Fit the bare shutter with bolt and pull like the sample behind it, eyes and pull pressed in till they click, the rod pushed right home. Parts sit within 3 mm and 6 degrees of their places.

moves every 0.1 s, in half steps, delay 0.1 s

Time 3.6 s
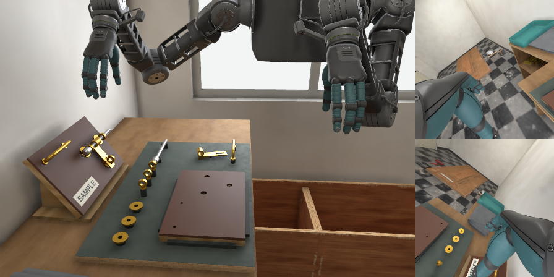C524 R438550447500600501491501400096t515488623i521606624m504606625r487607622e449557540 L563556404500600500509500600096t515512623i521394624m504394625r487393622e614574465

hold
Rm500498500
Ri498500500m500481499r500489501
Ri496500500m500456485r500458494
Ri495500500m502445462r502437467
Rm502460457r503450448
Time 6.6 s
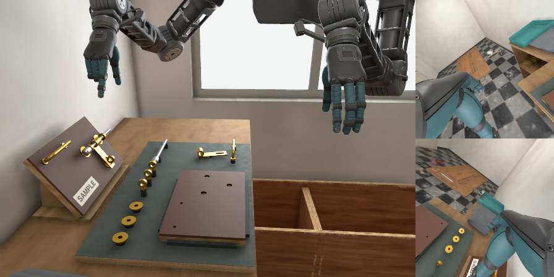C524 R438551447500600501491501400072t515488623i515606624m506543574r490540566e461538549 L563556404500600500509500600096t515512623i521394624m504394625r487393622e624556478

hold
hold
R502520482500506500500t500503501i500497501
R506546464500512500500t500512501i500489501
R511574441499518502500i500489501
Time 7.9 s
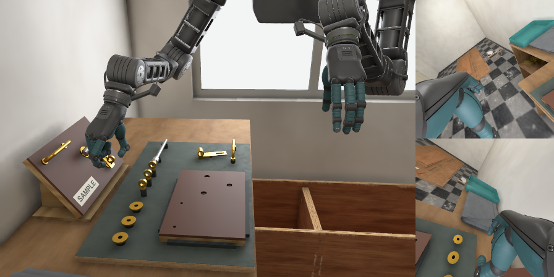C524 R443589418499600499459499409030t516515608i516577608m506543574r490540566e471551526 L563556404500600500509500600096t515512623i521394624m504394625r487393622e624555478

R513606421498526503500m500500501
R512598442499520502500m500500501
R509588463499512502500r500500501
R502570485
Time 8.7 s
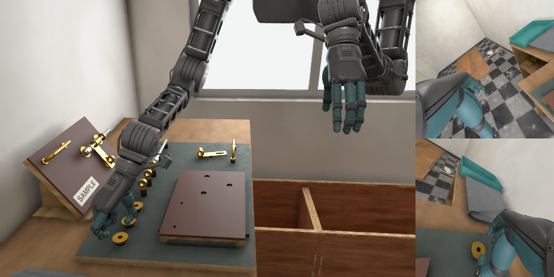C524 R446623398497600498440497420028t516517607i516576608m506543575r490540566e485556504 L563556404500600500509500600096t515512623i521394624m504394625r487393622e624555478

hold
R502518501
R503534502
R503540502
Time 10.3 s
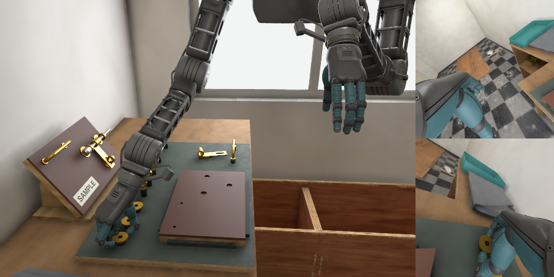C524 R447631399497600498440497420022t517521607i517570607m506543575r490540566e486556502 L563556404500600500509500600096t515512623i521394624m504394625r487393622e624555478

Rt500505499i501495498m500500497r500500497
Rt501506499i501493498m500500497r500500497
R500496500m500500497r500500497
R502476501m500500497r500500497
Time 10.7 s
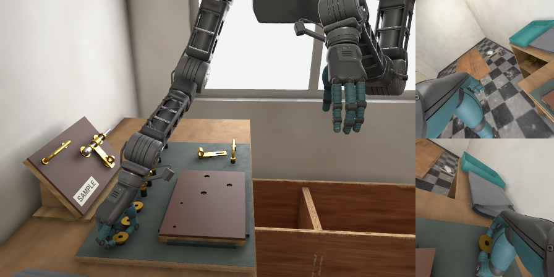C524 R447631399497600498440497420019t517523606i517568607m506544571r490540562e486556502 L563556404500600500509500600096t515512623i521394624m504394625r487393622e624555478

R506454506t500506498m500500497r500500497
R522450521m500500497r500501497
R544460539
R570476562m500500497r500501498
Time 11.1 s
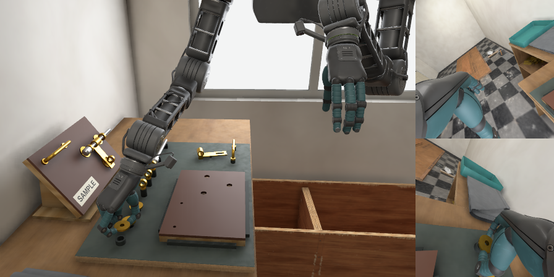C524 R449623401497600498440497420018t517524606i517569607m506544567r490541558e486557507 L563556404500600500509500600096t515512623i521394624m504394625r487393622e624555478

R585486576
R594492584
R596492585t500504499m500501498r500501499e536502595
R597492586501500498500e522494594
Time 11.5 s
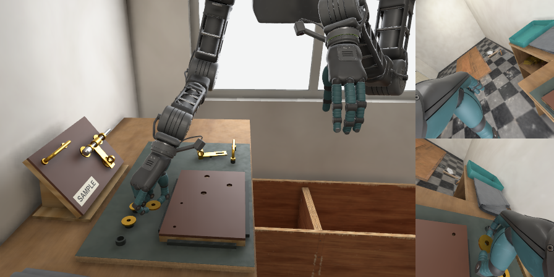C524 R467620417497600498440497420018t517524606i517569607m506544564r490541557e494561525 L563556404500600500509500600096t515512623i521394624m504394625r487393622e624555478

R596492585e510486591
R592494580e507484580
R581496571e512484568
R562512555e510488548
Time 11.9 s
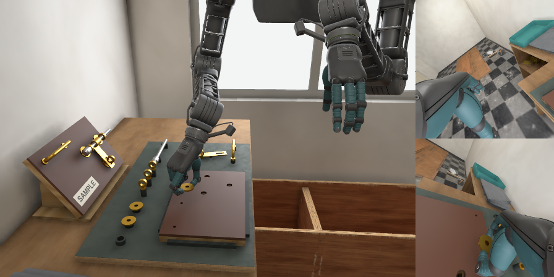C524 R486618434497600498440497420019t517524607i517569607m506545563r490542556e497559543 L563556404500600500509500600096t515512623i521394624m504394625r487393622e624555478

R549530539e498490529
R527538521e494494510
R509536508e498500499
R500522500e502502497
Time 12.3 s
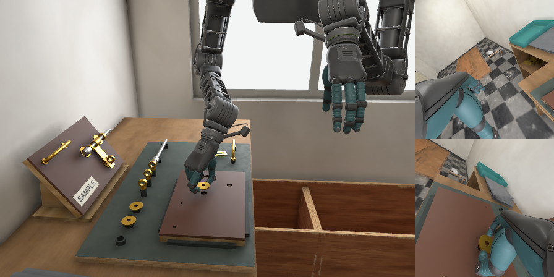C524 R494624441497600498440497420019t517524607i517569607m506545563r490542556e498557550 L563556404500600500509500600096t515512623i521394624m504394625r487393622e624555478

R500508500e501500498
hold
hold
R500504500t500503499i501495499
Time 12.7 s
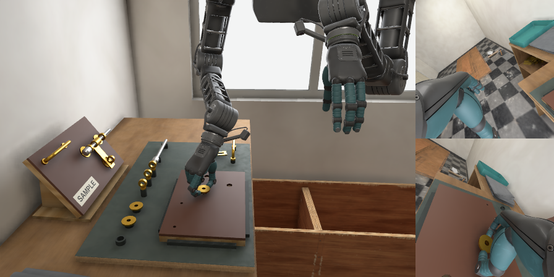C524 R494626441498600498440497420019t517524607i517569607m506545563r490542556e498557550 L563556404500600500509500600096t515512623i521394624m504394625r487393622e624555478

R500508500t500501500i500498500
R499506497t500499500i500501500
Rt500497500i500503499
R496502495t499494500i500504499
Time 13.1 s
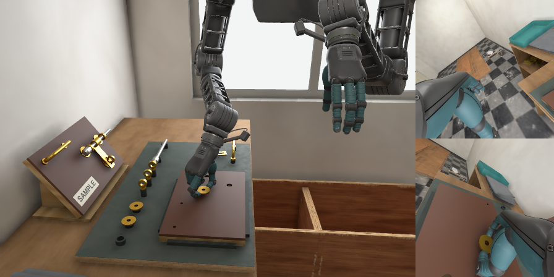C524 R494626441498600498440497420020t516523607i517571608m506545563r490542556e498557550 L563556404500600500509500600096t515512623i521394624m504394625r487393622e624555479

R494500494i499505499m500499505r500499504
R494500494t499495500i499503500m500498507r500499505
R496494495t500497500m500499508r500499505
R495474497m500500506r500499505
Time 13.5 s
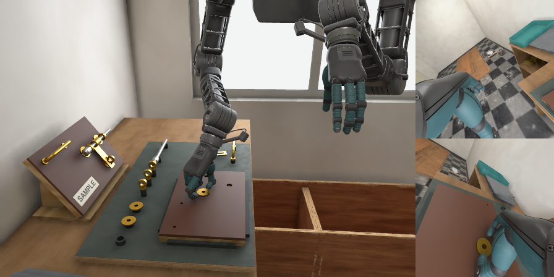C524 R494626440498600499440497420027t516517606i516575607m506543568r490541560e498557549 L563556404500600500509500600096t515512623i521394624m504394625r487393622e624555479

R490452494t501500500m500501504r500499505
R468454483t500501500
R443472467t500502500m500500501
R414492452m500500501e449500457
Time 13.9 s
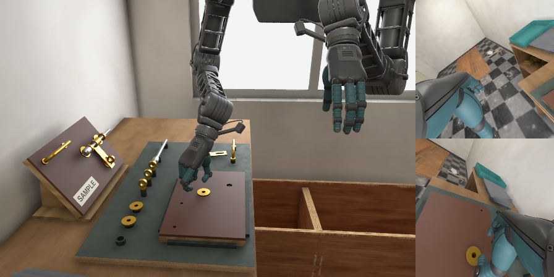C524 R491619438498600498440497420028t516517607i516575607m506544573r490540566e496557548 L563556404500600500509500600096t515512623i521394624m504394625r487393622e624555479

R396504440e441498443
R383508435e439496434
R384510433e444492430
R391510440
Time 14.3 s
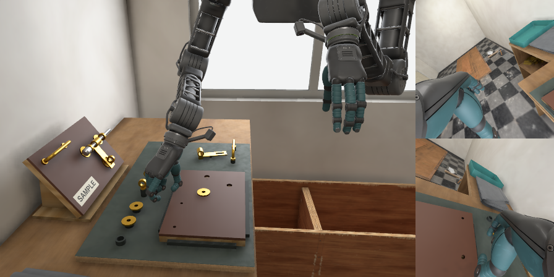C524 R468619425498600499440498420027t516518607i516575607m506544574r490540566e485556537 L563556404500600500509500600096t515512623i521394624m504394625r487393622e624555478

R403512447
R426530459
R450546471
R478552486
